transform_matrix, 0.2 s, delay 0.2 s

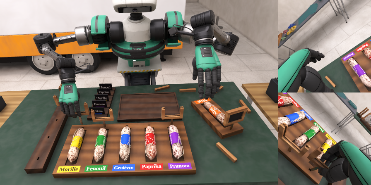R 495 -274 938, 1 0 -100, 98 18 1, 8, tips 15 34 124, 22 58 126, 4 56 125, -13 54 122, -27 54 109. L 580 215 1110, 0 0 -100, -100 1 0, 96, tips 15 12 123, 21 -106 124, 4 -106 125, -13 -107 122, -28 -104 102. Base. Camera 1141 22 1485, -82 -2 -57, 1 100 -5
right matrix: -0.180 0.984 0.012 0.495 0.984 0.180 0.002 -0.274 0.000 0.012 -1.000 0.938; gripper: 0.008; thumb: 0.015 0.034 0.124; index: 0.022 0.058 0.126; middle: 0.004 0.056 0.125; ring: -0.013 0.054 0.122; little: -0.027 0.054 0.109
left matrix: -0.009 -1.000 0.003 0.580 -1.000 0.009 -0.002 0.215 0.002 -0.003 -1.000 1.110; gripper: 0.096; thumb: 0.015 0.012 0.123; index: 0.021 -0.106 0.124; middle: 0.004 -0.106 0.125; ring: -0.013 -0.107 0.122; little: -0.028 -0.104 0.102
base: 0.000 0.000 0.000

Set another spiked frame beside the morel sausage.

right matrix: -0.134 0.991 0.024 0.498 0.991 0.134 0.001 -0.274 -0.003 0.024 -1.000 0.916; gripper: 0.000; thumb: 0.014 0.058 0.114; index: 0.020 0.042 0.119; middle: 0.004 0.050 0.122; ring: -0.012 0.050 0.120; little: -0.028 0.054 0.109
left matrix: -0.009 -1.000 0.003 0.580 -1.000 0.009 -0.003 0.215 0.003 -0.003 -1.000 1.110
